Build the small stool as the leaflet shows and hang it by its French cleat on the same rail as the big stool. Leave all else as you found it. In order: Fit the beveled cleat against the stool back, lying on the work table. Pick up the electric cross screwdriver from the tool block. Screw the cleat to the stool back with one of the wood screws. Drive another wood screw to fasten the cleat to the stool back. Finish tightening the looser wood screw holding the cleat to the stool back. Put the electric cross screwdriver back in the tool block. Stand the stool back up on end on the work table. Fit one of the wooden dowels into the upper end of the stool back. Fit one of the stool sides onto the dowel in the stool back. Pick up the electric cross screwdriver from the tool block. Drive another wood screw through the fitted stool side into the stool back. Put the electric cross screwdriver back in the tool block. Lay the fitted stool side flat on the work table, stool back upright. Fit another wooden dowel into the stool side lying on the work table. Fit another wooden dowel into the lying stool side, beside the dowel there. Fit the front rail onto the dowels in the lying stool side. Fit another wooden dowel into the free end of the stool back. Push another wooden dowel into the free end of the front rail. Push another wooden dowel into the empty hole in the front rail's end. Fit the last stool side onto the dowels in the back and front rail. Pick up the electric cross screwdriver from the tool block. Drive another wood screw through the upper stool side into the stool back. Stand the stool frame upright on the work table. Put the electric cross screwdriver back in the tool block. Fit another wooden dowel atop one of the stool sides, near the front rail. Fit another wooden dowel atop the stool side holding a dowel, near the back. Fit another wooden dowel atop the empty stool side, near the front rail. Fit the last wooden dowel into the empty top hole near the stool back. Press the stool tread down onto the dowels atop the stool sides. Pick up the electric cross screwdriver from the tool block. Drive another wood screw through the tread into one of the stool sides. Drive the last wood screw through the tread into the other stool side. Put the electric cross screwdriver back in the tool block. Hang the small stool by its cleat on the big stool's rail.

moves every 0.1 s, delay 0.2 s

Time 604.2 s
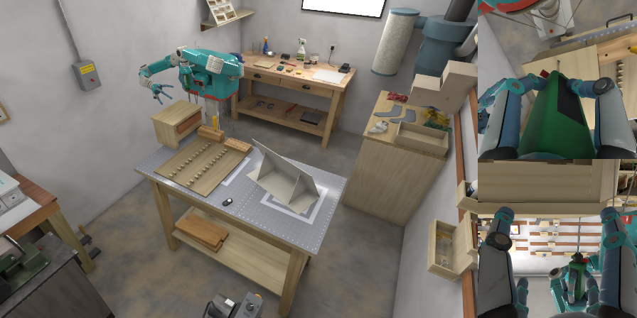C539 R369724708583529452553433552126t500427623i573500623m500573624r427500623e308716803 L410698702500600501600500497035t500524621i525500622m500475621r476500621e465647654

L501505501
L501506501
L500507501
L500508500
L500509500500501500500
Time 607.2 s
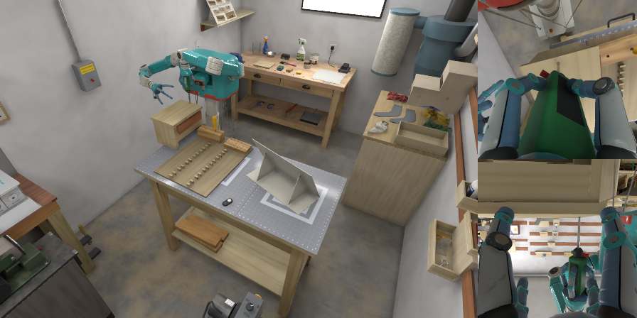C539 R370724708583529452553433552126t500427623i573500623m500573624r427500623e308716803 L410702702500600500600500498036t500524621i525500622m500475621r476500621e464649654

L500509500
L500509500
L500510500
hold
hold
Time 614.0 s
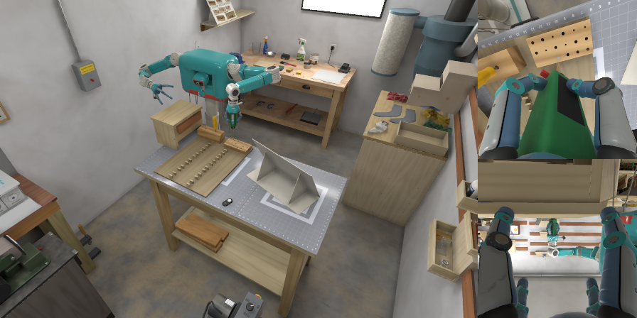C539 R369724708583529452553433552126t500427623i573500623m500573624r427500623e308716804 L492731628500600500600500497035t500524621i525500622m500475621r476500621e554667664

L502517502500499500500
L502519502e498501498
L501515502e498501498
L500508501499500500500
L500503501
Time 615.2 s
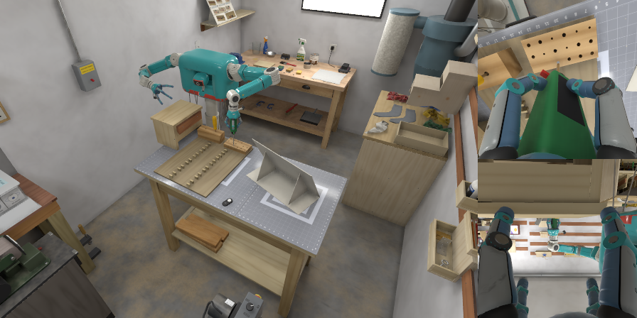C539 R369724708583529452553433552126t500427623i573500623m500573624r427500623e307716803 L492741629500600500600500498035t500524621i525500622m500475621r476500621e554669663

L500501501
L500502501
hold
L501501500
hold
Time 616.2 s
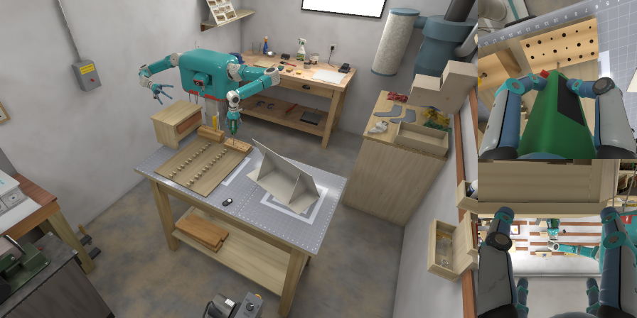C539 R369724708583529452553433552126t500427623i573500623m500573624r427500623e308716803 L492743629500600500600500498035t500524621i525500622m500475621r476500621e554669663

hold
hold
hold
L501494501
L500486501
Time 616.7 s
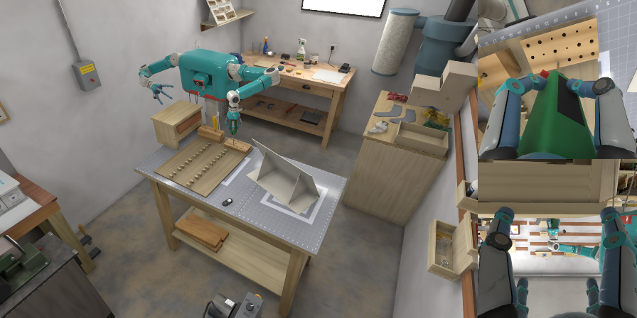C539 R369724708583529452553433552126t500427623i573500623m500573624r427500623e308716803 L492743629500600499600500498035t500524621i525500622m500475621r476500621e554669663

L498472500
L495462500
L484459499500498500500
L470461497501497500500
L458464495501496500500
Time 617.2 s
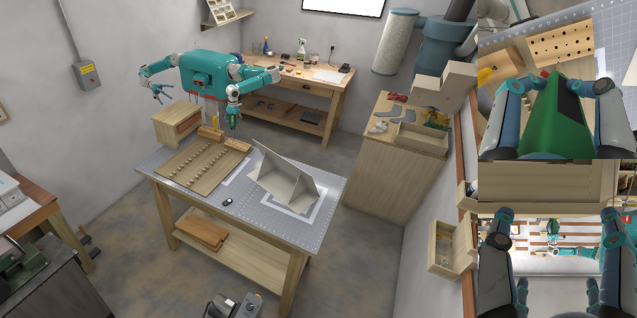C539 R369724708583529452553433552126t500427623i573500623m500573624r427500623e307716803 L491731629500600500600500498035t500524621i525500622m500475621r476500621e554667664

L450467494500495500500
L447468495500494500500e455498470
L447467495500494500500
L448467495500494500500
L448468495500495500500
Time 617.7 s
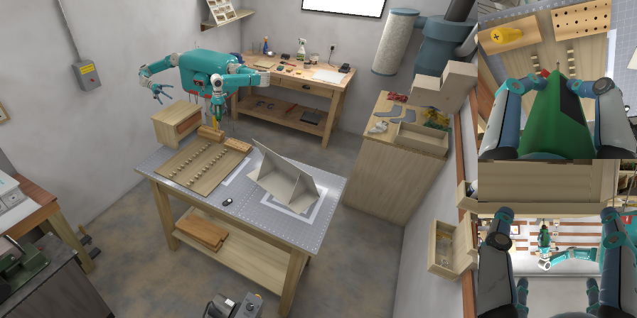C539 R369724708583529452553433552126t500427623i573500623m500573624r427500623e308716804 L466713625500600500600500507035t500524621i525500622m500475621r477500621e537667650

L447468495500495500500
L447467495500494500500
L448467495500494500500e444482499
L448467496499495501500e444475506
L448467495499495501500e440476511
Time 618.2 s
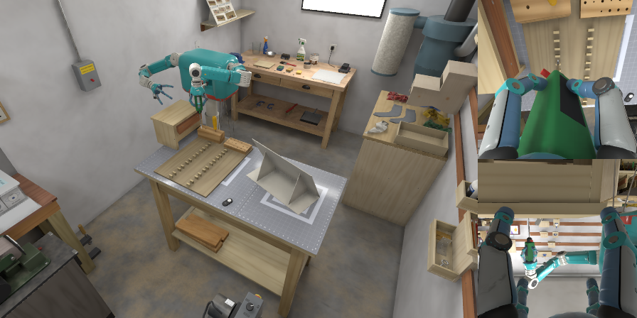C539 R369724708583529452553433552126t500427623i573500623m500573624r427500623e308716804 L437696622500600501598499518035t500524621i525500622m500476621r477500621e507663641

L449469495499495500500e439482517
L457477496500495500500e444489518
L467487497500496501500e456494517
L483494498
L496496500
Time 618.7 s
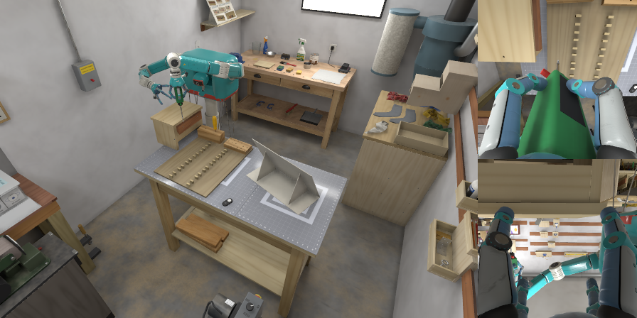C539 R369724708583529452553433552126t500427623i573500623m500573624r427500623e308716804 L411683619500600502596499527035t500524621i525500622m500476621r477500621e475652648

hold
L501497501499500500500
L500498501
B500500499
B498500491
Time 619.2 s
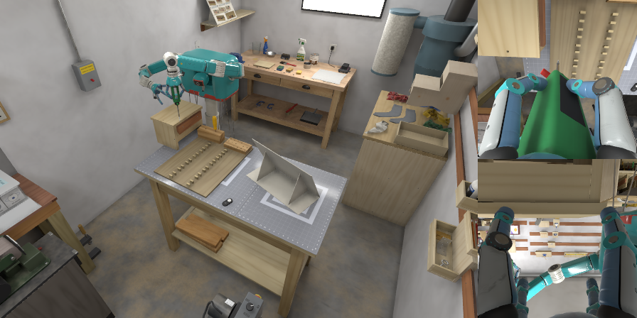C539 R369724708583529452553433552126t500427623i573500623m500573624r427500623e308716803 L408682618500600501596500528035t500524621i525500622m500476621r477500621e469652651

B495500475
L501497503 B493500456
L500496505 B491499443
R500499503 L499497503 B489497437
B489495433
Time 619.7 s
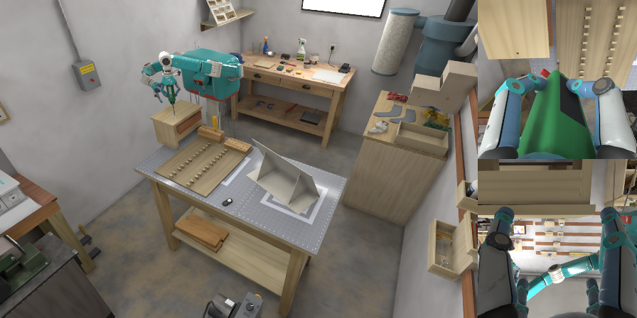C539 R367724716579529445558433547126t500427623i573500623m500573624r427500623e312716813 L398682623500600501598500519035t500524621i525500622m500476621r477500621e463652650

R500499500 B490494434
B491492442
B494489457
B497488473
R500499499
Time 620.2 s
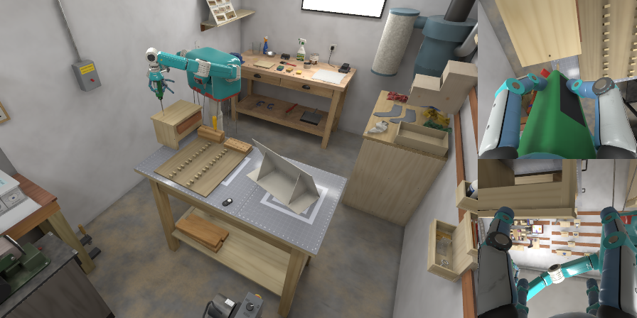C539 R365724734567529431566433536126t500427623i573500623m500573624r427500623e330716841 L378682637500600500600500501035t500524621i525500622m500476621r477500621e446652652

R501499499 L502498499
hold
R503498502
hold
hold
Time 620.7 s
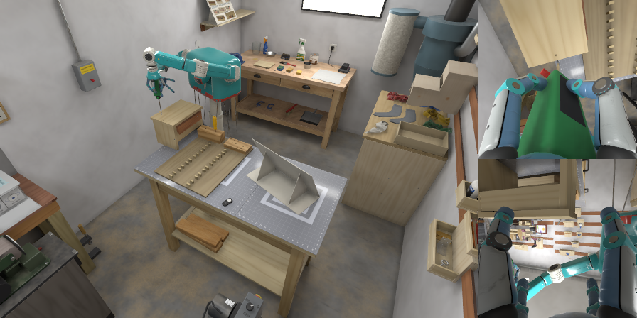C539 R365724737565529429567433534126t500427623i573500623m500573624r427500623e335716847 L375682640500600501600500497035t500524621i525500622m500476621r477500621e443652652

hold
hold
hold
L499507502 B500500500
L496516502
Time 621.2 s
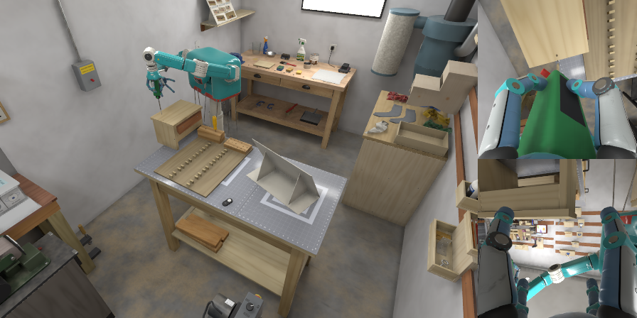C539 R365724737564529429567433533126t500427623i573500623m500573624r427500623e336716847 L374682640500600501600500497035t500524621i525500622m500476621r477500621e442652652

L498511504
L500501500
R500499499 L501499499
hold
hold
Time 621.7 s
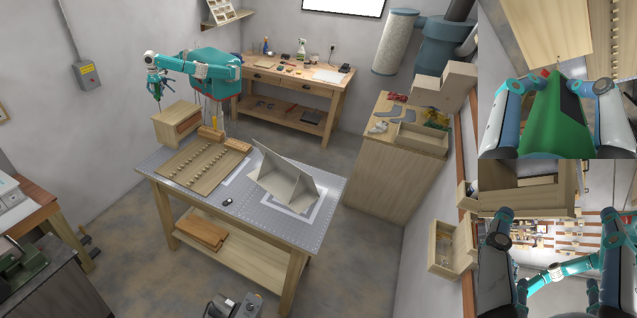C539 R365724738564529429567433533126t500427623i573500623m500573624r427500623e336716848 L373687641500600501600500497035t500524621i525500622m500476621r477500621e442654651

hold
L501497501500499500500
L502500501
L503504502
L503508503
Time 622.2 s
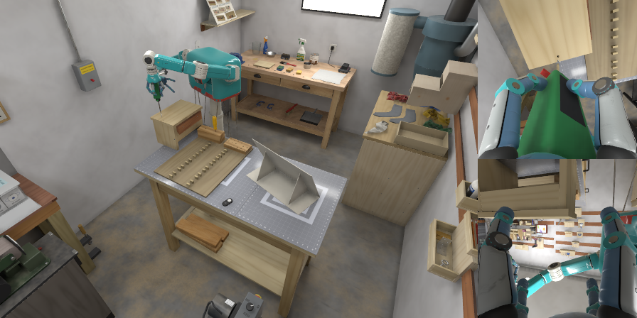C539 R365724737564529429567433533126t500427623i573500623m500573624r427500623e336716847 L373687640500600501600500498035t500524621i525500622m500476621r477500621e442654651

L503511503
L501512503
R500499501 L500511502
L501508501
L501506501
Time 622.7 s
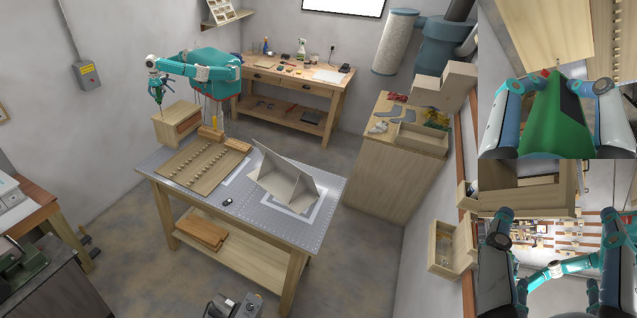C539 R365724737564529429567433533126t500427623i573500623m500573624r427500623e336716847 L374694641500600501600500498035t500524621i525500622m500476621r477500621e444657648

L501503501
hold
hold
hold
hold
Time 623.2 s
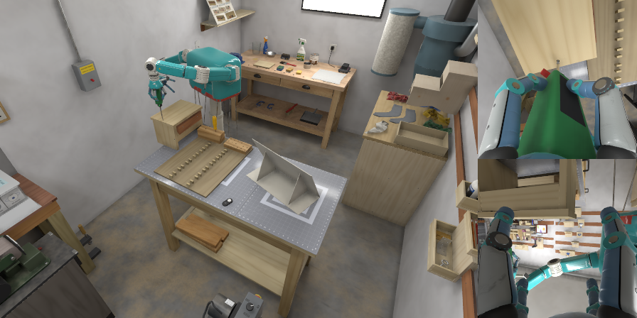C539 R365724737564529429567433533126t500427623i573500623m500573624r427500623e336716847 L374697641500600501600500498035t500524621i525500622m500476621r477500621e444659647

hold
L502497501
hold
L502497501
hold
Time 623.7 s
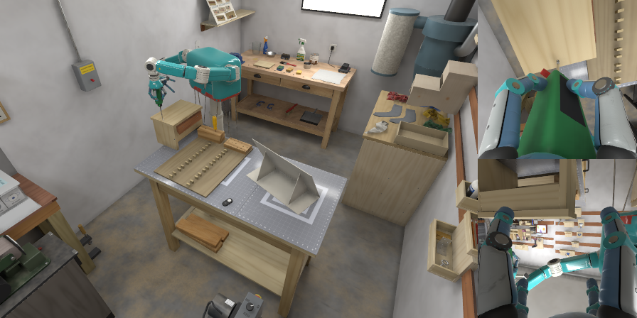C539 R365724737564529429567433533126t500427623i573500623m500573624r427500623e336716847 L374697641500600501600500498035t500524621i525500622m500476621r477500621e445659647

hold
L501498502
L501501501
L501503501
L501504501
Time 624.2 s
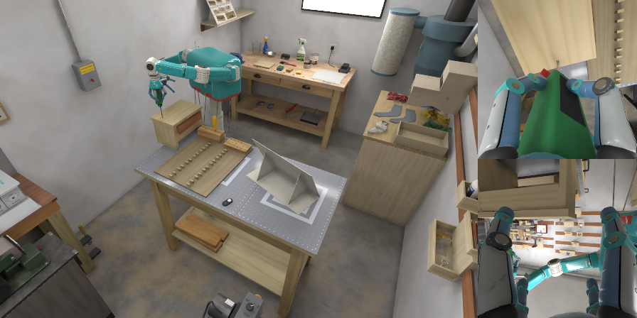C539 R365724737564529429567433533126t500427623i573500623m500573624r427500623e336716847 L374697641500600501600500498035t500524621i525500622m500476621r477500621e445659647

L501504501
L501504501
L501505501
L501507501
L501509500t500471482r539499471
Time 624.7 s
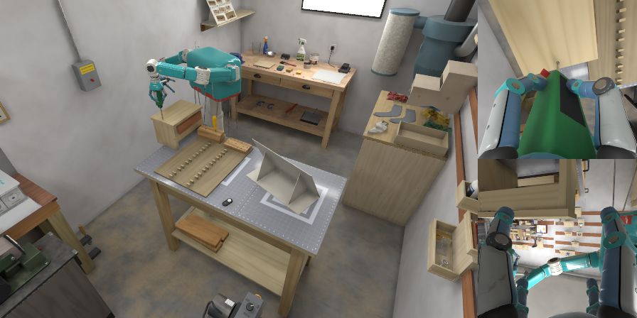C539 R365724737564529429567433533126t500427623i573500623m500573624r427500623e336716847 L374700641500600500600500498035t500524621i525500622m500475621r477500621e445661646

L500511499
L500512499
Lt500470481m500540470
L500512500
L500513499
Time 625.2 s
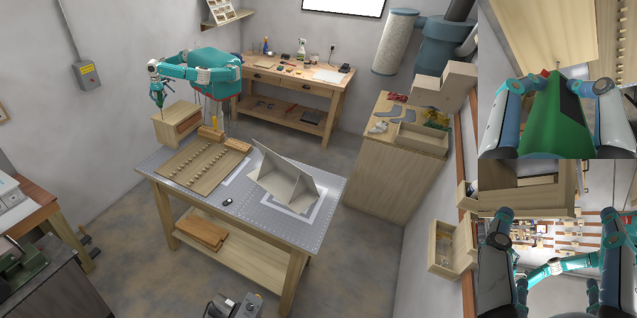C539 R365724738564529429567433533126t500427623i573500623m500573624r427500623e336716847 L375700642499600500600501498035t500524621i525500621m500475621r477500621e446661645

L500513499
hold
L500513499
hold
L500513499
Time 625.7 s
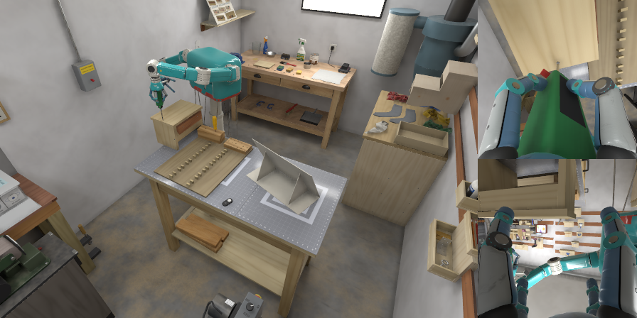C539 R365724738564529429567433533126t500427623i573500623m500573624r427500623e336716847 L375700642499600500600501498035t500524621i525500621m500475621r477500621e446661645

hold
L500513499
hold
L500513499
hold
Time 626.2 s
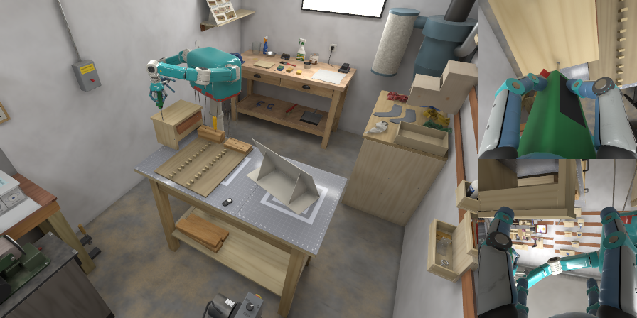C539 R365724738564529429567433533126t500427623i573500623m500573624r427500623e336716847 L375701642499600500600501498035t500524621i525500621m500475621r477500621e446662645

L500513499
hold
L500513499
hold
L500513500
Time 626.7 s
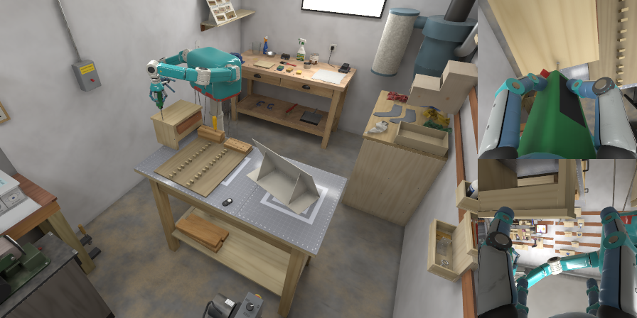C539 R365724738564529429567433533126t500427623i573500623m500573624r427500623e336716847 L375701642499600500600501499035t500524621i525500621m500475621r477500621e446662645

hold
L500513499
hold
L500513499
hold
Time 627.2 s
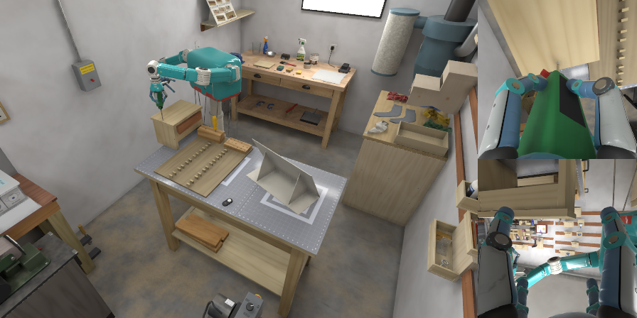C539 R365724738564529429567433533126t500427623i573500623m500573624r427500623e336716847 L375702642499600500600501499035t500524621i525500621m500475621r477500621e446662645

L500513499
hold
hold
L500513499
hold
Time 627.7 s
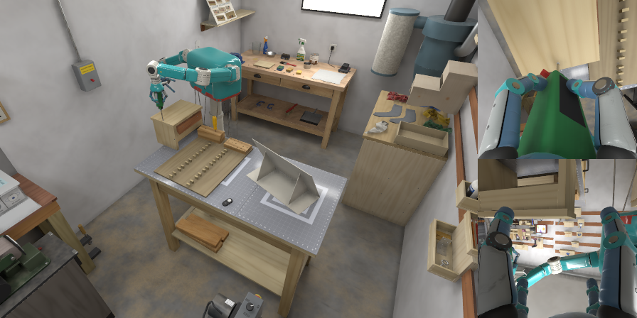C539 R365724738564529429567433533126t500427623i573500623m500573624r427500623e336716847 L375702642499600500600501499035t500524621i525500621m500475621r477500621e446662645

hold
L500513499
hold
hold
L500513499
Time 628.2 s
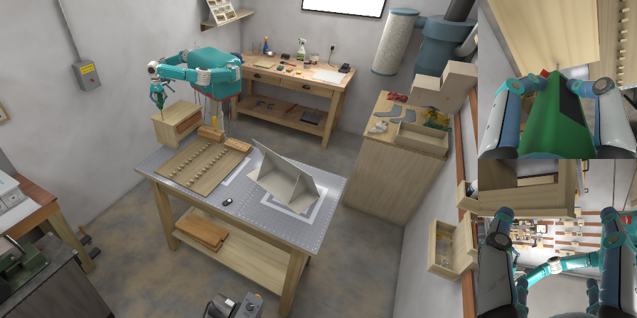C539 R365724738564529429567433533126t500427623i573500623m500573624r427500623e336716847 L375702642499600500600501499035t500524621i525500621m500475621r477500621e446662645

hold
L500513500
hold
L500514499
hold
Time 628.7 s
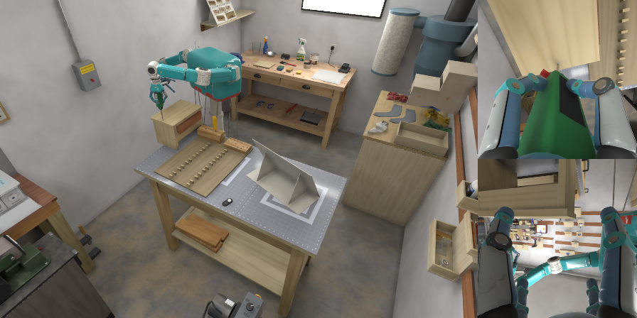C539 R365724738564529429567433533126t500427623i573500623m500573624r427500623e336716847 L375703642499600500600501499035t500524621i525500621m500475621r476500621e446663645

L500513499
hold
hold
hold
L500514499
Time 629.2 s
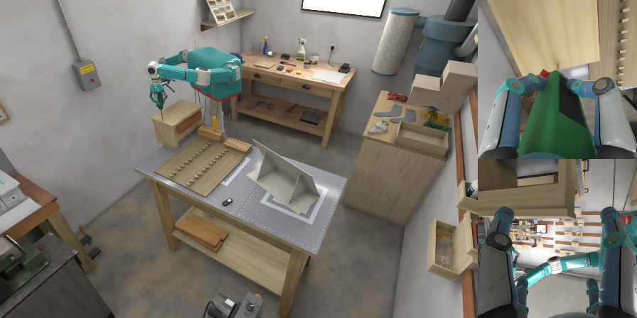C539 R365724738564529429567433533126t500427623i573500623m500573624r427500623e336716847 L375703642499600500600501500035t500524621i525500621m500475621r477500621e446663645

hold
hold
L500513499
hold
hold
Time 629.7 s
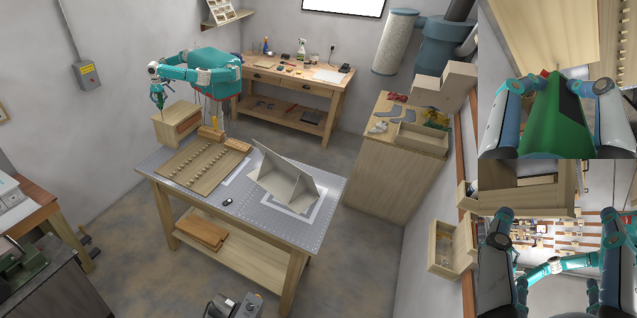C539 R365724738564529429567434533126t500427623i573500623m500573624r427500623e336716847 L375703642499600500600501500035t500524621i525500621m500475621r477500621e446663645

hold
L500507500
L500499499
L500485499
L501470501
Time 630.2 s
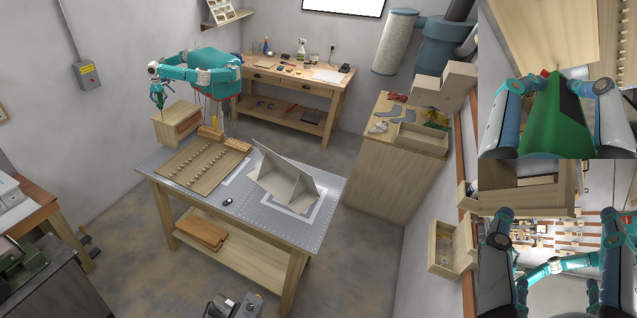C539 R365724737564529429567433533126t500427623i573500623m500573624r427500623e336716847 L374703641499600500600501499035t500524621i525500621m500475621r477500621e446663645

L502463503
L502468503
L502481501
L501493500
hold
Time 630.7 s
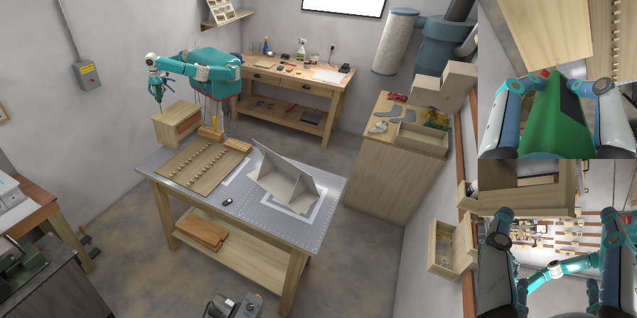C539 R365724737564529429567433533126t500427623i573500623m500573624r427500623e336716847 L375689641500600501600500498035t500524621i525500621m500475621r477500621e444657648

hold
hold
hold
hold
L500498501
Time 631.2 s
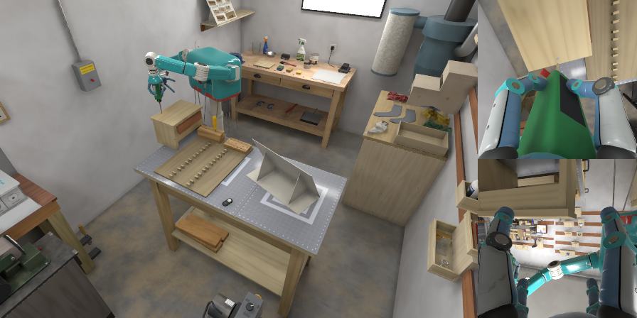C539 R365724737564529429567433533126t500427623i573500623m500573624r427500623e336716847 L375689641500600501600500498035t500524621i525500621m500475621r477500621e444656649

hold
L501498502
hold
hold
B501500504
